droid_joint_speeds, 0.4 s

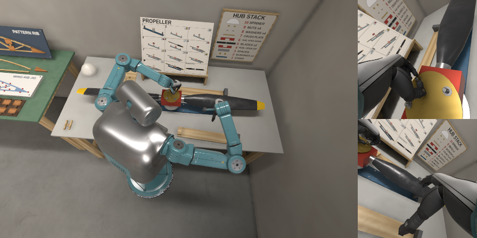R joints 77 69 -39 126 79 -90 35, 451 -289 293, 0 0 -100, 97 26 0, 96, tips 15 -22 118, 21 115 118, 4 117 120. L joints 108 26 -102 110 58 -73 85, 518 52 168, -1 0 -100, -99 13 1, 8, tips 18 -30 107, 18 -63 107, 7 -44 68. Torso joints 275. Base. Camera -155 -367 1199, 42 23 -88, 55 -83 4

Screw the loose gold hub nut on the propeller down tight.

[0.00, 0.00, 0.00, 0.00, 0.00, 0.00, 0.00, 0.00, 0.000, 0.000, 0.000, 0.000, 0.000, 0.000, 0.000, 0.000, 0.000, -0.05, -0.69, 0.04, -0.68, 0.49, -1.17, 1.70, 0.92, 0.000, 0.000, 0.000, 0.000, 0.000, 0.000, 0.000, 0.002, 0.010, 0.000, 0.000, 0.000, 0.000]
